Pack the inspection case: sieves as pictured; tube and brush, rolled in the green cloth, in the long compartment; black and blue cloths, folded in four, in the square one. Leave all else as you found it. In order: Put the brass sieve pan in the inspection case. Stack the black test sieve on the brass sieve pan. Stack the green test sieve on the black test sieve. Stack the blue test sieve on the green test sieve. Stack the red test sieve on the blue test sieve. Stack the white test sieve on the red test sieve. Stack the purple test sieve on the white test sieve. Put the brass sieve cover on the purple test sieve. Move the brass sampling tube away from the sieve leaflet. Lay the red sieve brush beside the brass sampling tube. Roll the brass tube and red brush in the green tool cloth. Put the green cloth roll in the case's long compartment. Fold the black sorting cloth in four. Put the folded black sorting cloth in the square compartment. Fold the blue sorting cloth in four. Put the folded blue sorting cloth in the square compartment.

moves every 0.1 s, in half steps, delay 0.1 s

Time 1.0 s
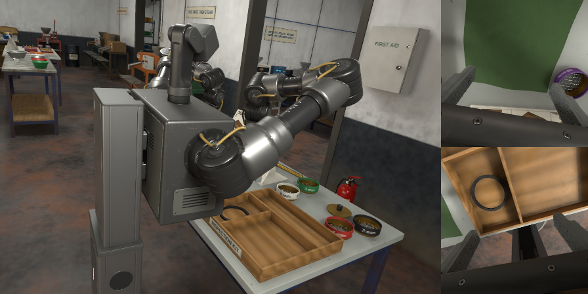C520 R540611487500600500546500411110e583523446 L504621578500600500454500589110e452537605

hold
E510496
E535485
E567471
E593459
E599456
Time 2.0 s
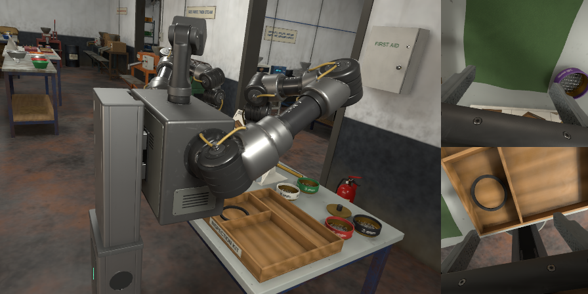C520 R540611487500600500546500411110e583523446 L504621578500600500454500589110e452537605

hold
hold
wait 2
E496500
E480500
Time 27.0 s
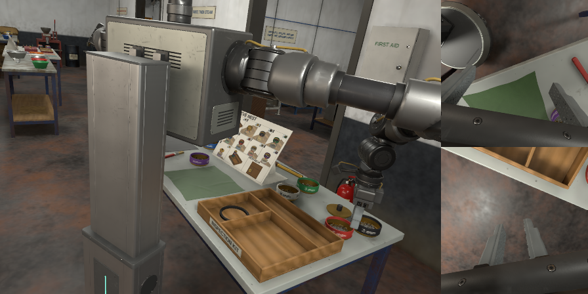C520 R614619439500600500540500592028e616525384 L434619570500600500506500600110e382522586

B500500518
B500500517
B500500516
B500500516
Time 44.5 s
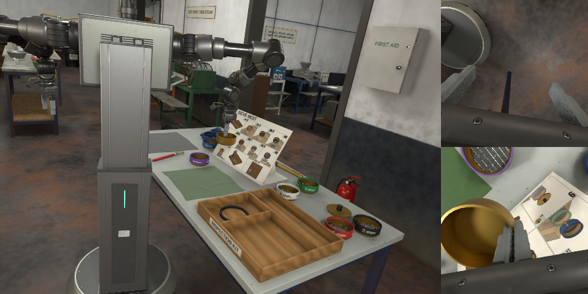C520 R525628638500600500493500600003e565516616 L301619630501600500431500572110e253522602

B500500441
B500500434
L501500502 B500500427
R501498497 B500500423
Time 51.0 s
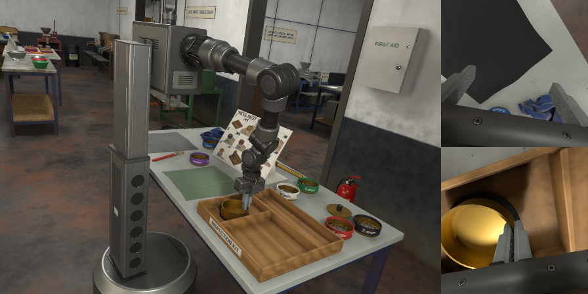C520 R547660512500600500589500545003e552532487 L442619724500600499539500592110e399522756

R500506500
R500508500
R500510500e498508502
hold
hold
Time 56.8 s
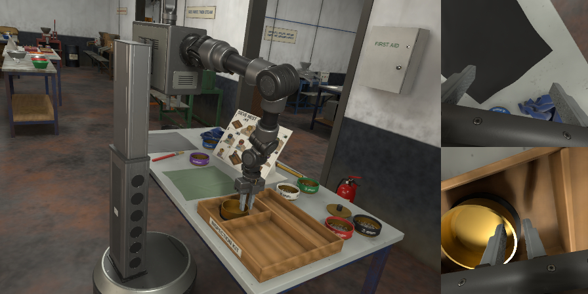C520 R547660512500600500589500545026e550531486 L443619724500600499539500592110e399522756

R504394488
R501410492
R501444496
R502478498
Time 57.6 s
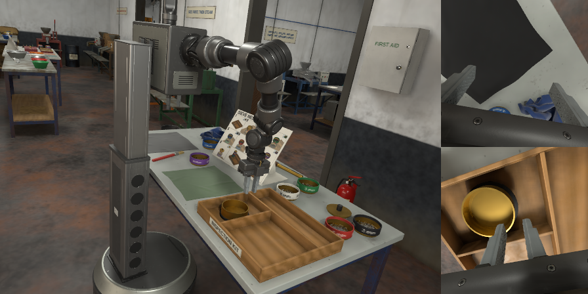C520 R548641510500600500589500545026e540517478 L443619724500600499539500592110e399522756

Re493504495 L498498500e498502500
R500498500e487508492 Le498506498
Re481510489 Le496510497
Re479512489 Le492512497
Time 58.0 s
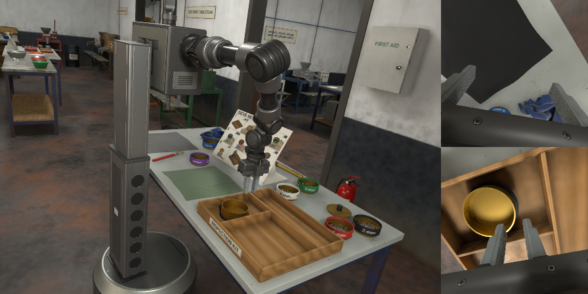C520 R548640510500600500589500545026e538518477 L442619724500600500539500592110e399523756

Re475514489 Le492516499
Re475516489 Le490518497
Re473518488 Le492518497
Re475518491 Le492518497
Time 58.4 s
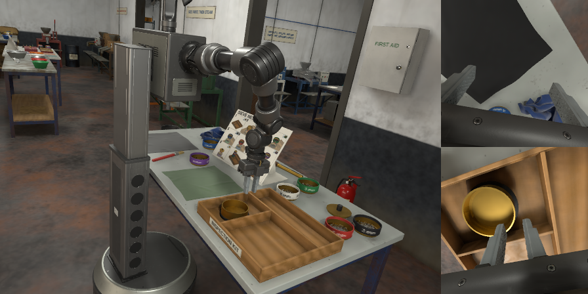C520 R548640510500600500589500545026e533521475 L442619724500600499538500592110e397526756

Re477518491 Le493518495
Re479518493 Le492518497
Re481518493 L500502500e494516497
R500502500e486514496 Le496512497
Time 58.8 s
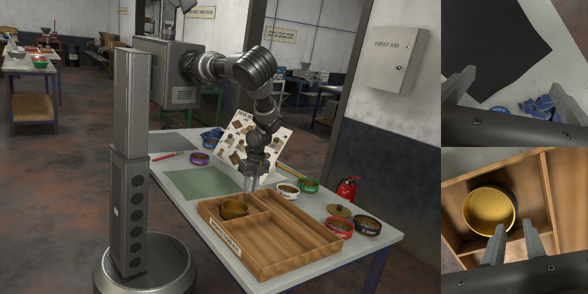C520 R548640510500600500589500545026e529524474 L443619724500600500539500592110e395530755

Re492510499
Le500494498
hold
hold
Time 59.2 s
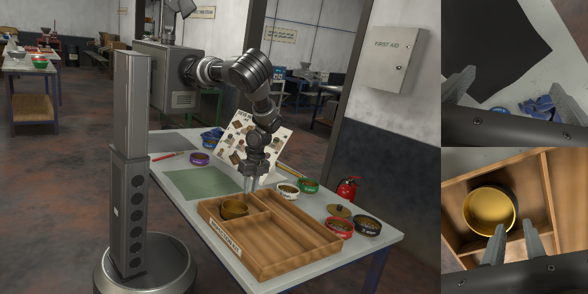C520 R548640510500600500589500545026e527525473 L442619724500600499539500592110e395530755

hold
hold
R512500502502506500500
R526498499504514501500
R545496498508524499500
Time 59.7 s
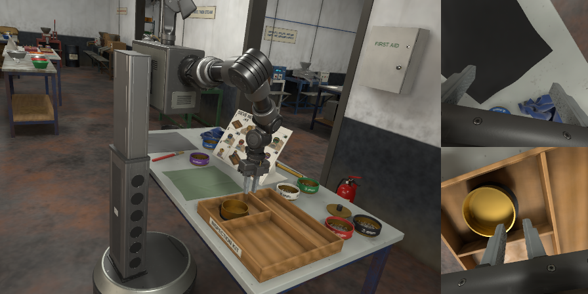C520 R549641510500600501590500543026e528526473 L442619724500600499539500592110e395530755

R555496499510530499500
R565496498512536500500
R569494499512536500500
R571494497514538500500
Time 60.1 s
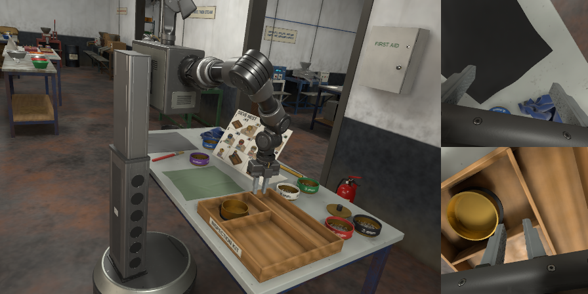C520 R560640510501600508597497523026e529527474 L442619724500600499539500592110e395530755

R571494497514538500500
R571494497512538500500
R569494497512538500500
R571494499512538500500
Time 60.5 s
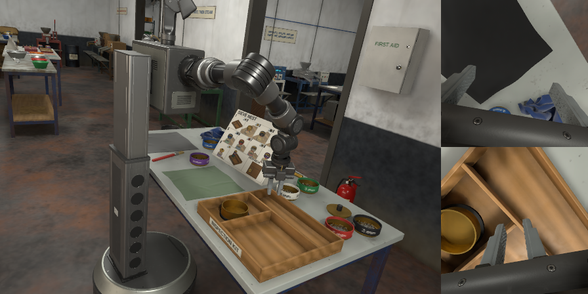C520 R574638510504599516600497498026e531529474 L443619724500600499539500592110e395530755

R573496497512538498500
R575496500512538498500
R577498500514540500500
R578500504514538500500
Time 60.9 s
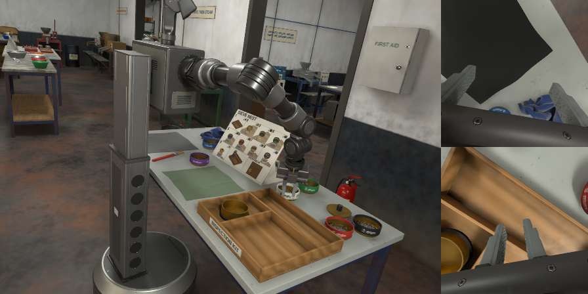C520 R586638509509597522597497475026e534532475 L443619724500600499539500592110e395530755

R582502505512538498500
R584504507509538495500
R586506507507540493500
R589510510507540491500
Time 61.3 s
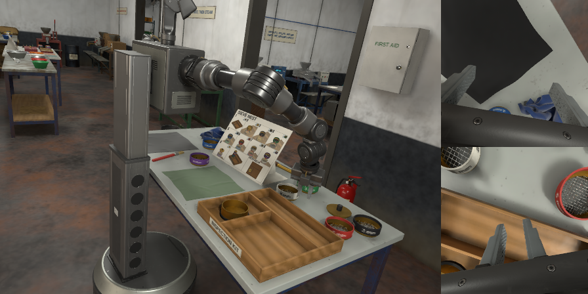C520 R604638510517595527585499448026e542538479 L443619724500600499539500592110e395530755

R591512510507540491500
R593514512505538491500
R597514513505540491500
R597514515505538491500
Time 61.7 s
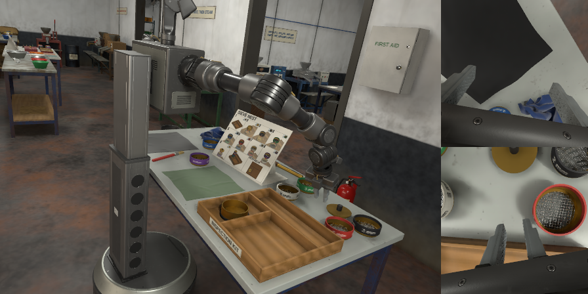C520 R620640512528592526571498429026e548542483 L442619724500600499539500592110e395530755

R597516515507540491500
R597516515505540491500
R595516513505540491503
R587514511505536493500e547530559
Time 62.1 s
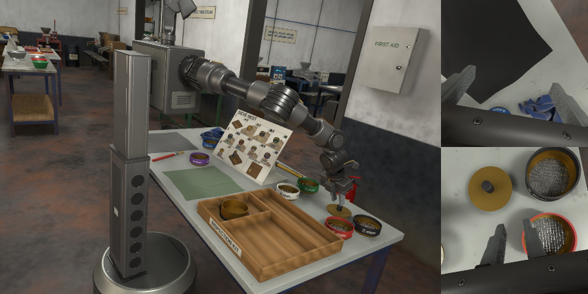C520 R638643514539590521549498413026e557549492 L443619724500600499539500592110e395530755

R572512507505530495500
R556508507503522494500
R538508505501516496500
R520504503
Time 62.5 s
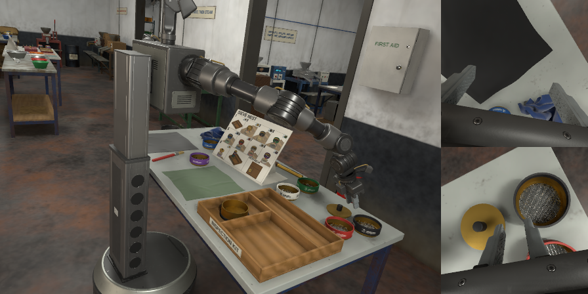C520 R653646516547587515530500405029e565555503 L443619724500600499539500592110e395529755

R508500499500504498500
hold
hold
hold
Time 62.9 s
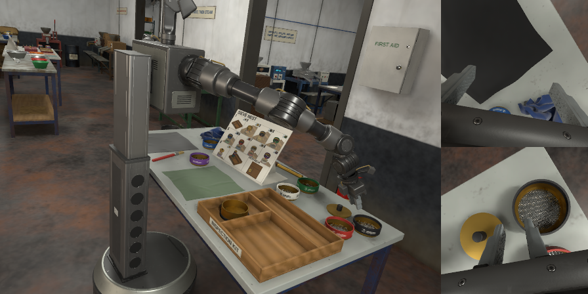C520 R656646517548587513526500404029e567557505 L443619724500600499539500592110e395529755

R508510503
R515522508
R526538514
R534548515
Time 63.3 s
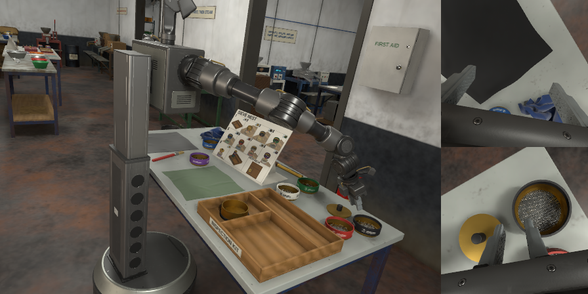C520 R657648517548587513526500404029e568558507 L442619724500600499539500592110e395529755

R531554512
R523550509
R514540504
R508528503
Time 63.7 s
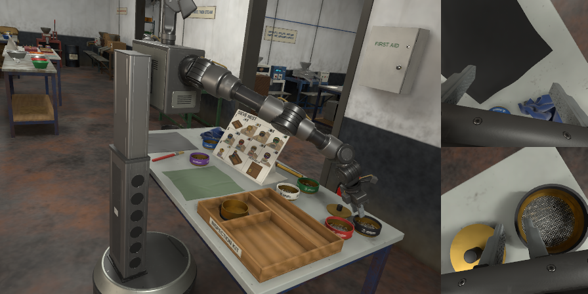C520 R663659520548587514527500404029e574571525 L443619724500600499539500592110e395529755

R504516501
hold
hold
hold
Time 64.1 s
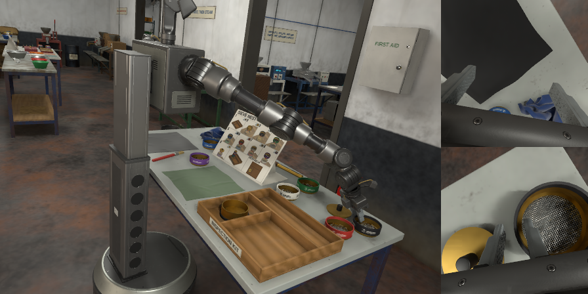C520 R664662520548587513526500404029e574575529 L443619724500600499539500592110e395529755

R500498500500500500471
hold
hold
R500500500
hold
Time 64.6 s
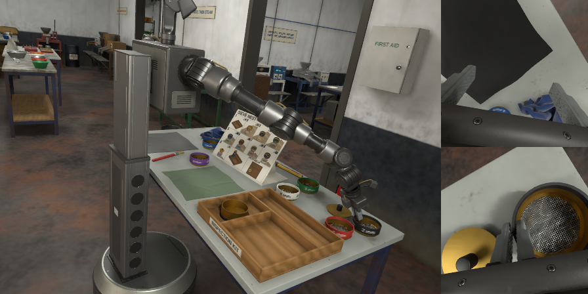C520 R664661520548587513526500404004e574575529 L443619724500600499539500592110e395529755

hold
hold
hold
R492484499
R486462498
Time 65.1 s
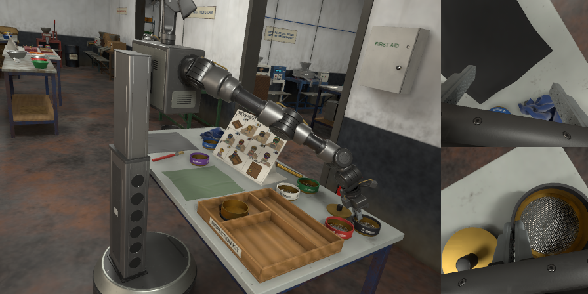C520 R664661520548587513526500404004e574575530 L443619724500600499539500592110e395529755

R476432495
R464416495500498500500
R448416495500492500500
R436430496500482500500
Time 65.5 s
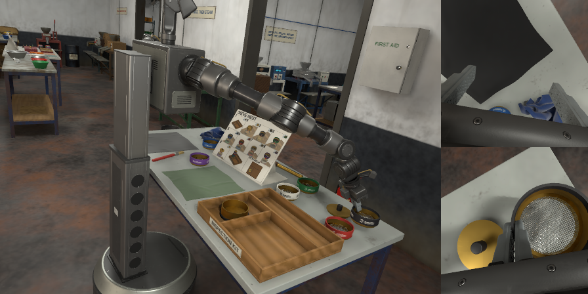C520 R659649519548587513527500404004e570563512 L443619724500600499539500592110e395529755

R424454492500472500500
R417472489500464502500
R411484488500460502500
R409484488500460500500
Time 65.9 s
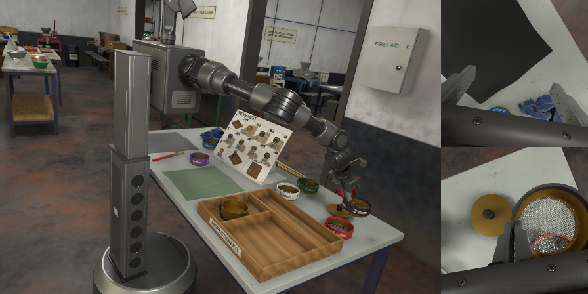C520 R645640518545587522544499410004e560551495 L443619724500600499539501592110e395529755

R407486490500460500500
R407484490502460500500
R407486490502458502500e449466459 Le500502500
R407486486500458502500
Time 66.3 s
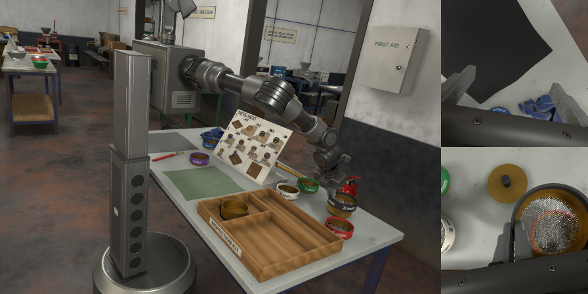C520 R627638516538586533566499425004e550543485 L443619724500600499539500592110e395529755

R407486488500460500500
R405488485500460500500
R405488487500460500500
R407488488500460500500
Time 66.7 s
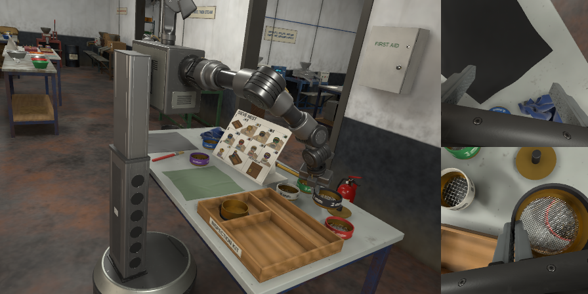C520 R609635514528587542584499446004e540536478 L443619724500600499539500592110e395530755

R411490488500460500500
R411492486500460502500
R411494486500460502500e469476488
R411496486500460502500
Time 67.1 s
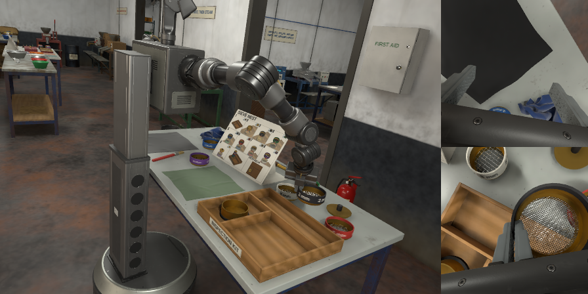C520 R591633511515587547595500470004e533530475 L443619724500600499539500592110e395530755

R411496486502460500500
R409496484500460500500
R411496484500460500500
R413496487500460500500
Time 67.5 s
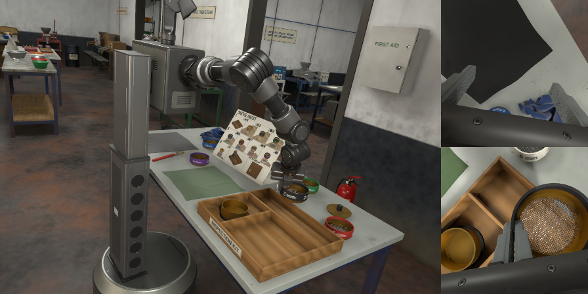C520 R572633508500587550600500500004e527523474 L443619724500600499539500592110e395530755

R413498485500460500500
R413498485500460500500
R414498483500460500500
R413496485500462500500
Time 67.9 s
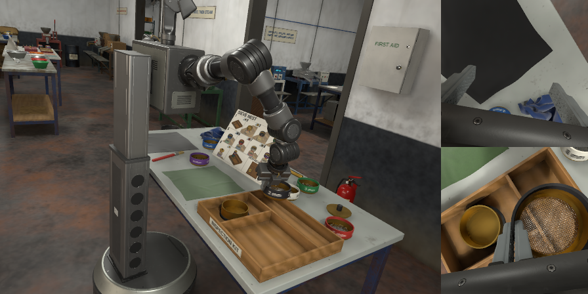C520 R555632505487587548596500527004e526518474 L443619724500600499539500592110e395530755

R415498485500462500500
R414498483500460500500
R416502483500460502500
R419508483500462502500e505492505
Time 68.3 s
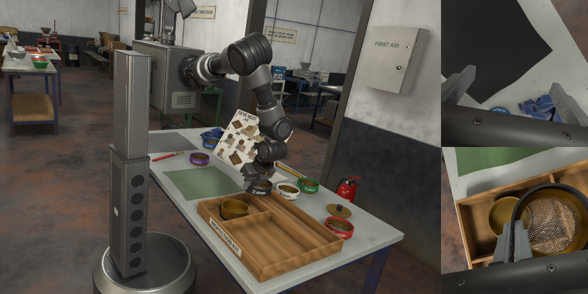C520 R538632502475587543586500551004e526513476 L442619724500600499539500592110e395530755

R433522485500466500500
R449534487500470500500
R465538489500476500500
R479534493500482500500
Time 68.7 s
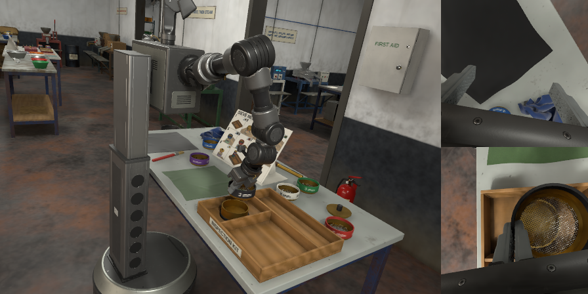C520 R528637500466587537574500567004e528515476 L442619724500600499539500592110e395530755

R490520497
R496506499
hold
hold
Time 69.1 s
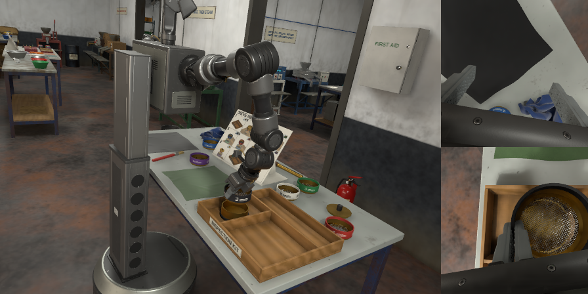C520 R526641499464587535570500571004e531518477 L443619724500600499539500592110e395530755

hold
R500508498
R500516498
R499526496
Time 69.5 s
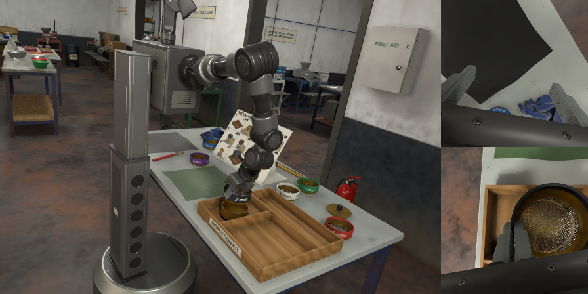C520 R526642499464587535571500571004e531518477 L443619724500600499539500592110e395530755

R499530494
R499532494
R500528498
R500524500
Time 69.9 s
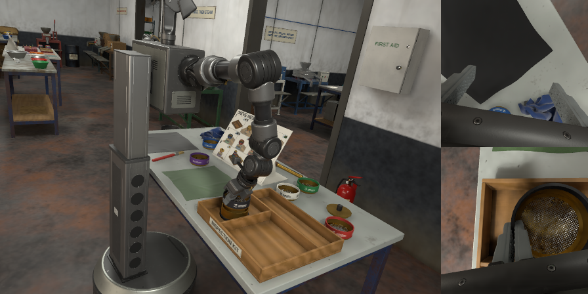C520 R526648498464587535571500571004e535524477 L443619724500600499539500592110e395530755

R500518500
hold
R500502498
hold
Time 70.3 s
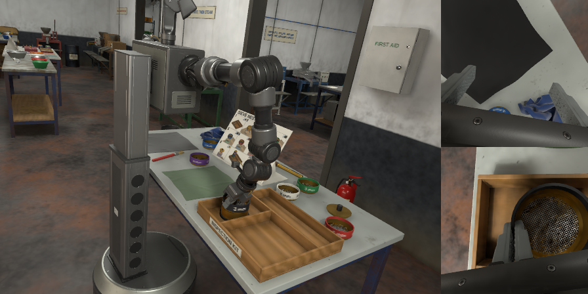C520 R526651498464587535570500571004e536527477 L443619724500600499539500592110e395530755

hold
R500504498
R500506498
R500508498
R500508500
hold
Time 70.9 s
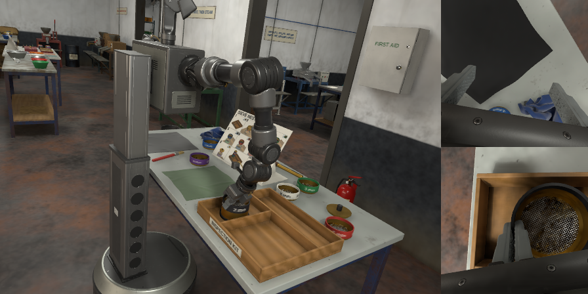C520 R526652498464586535570500571004e536528477 L443619724500600499539501592110e395530755

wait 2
R500508498
R500512498
R500514500
R500516500
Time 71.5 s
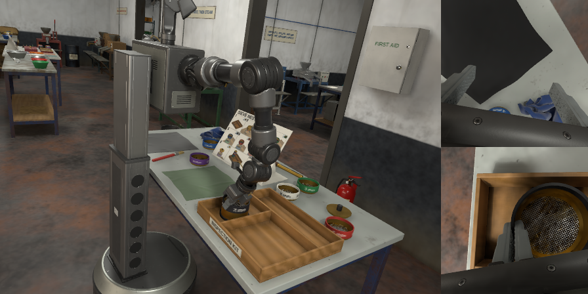C520 R526652498465586536571500571004e537528477 L442619724500600499539501592110e395530755

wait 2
R500510500
R500504500
R500498500
R500492500
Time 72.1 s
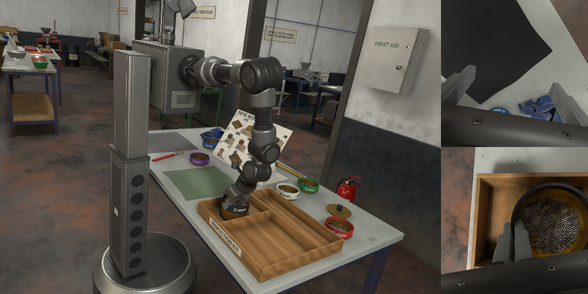C520 R526652498464586535571500571004e536528477 L442619724500600499539501592110e395530755

hold
hold
hold
hold
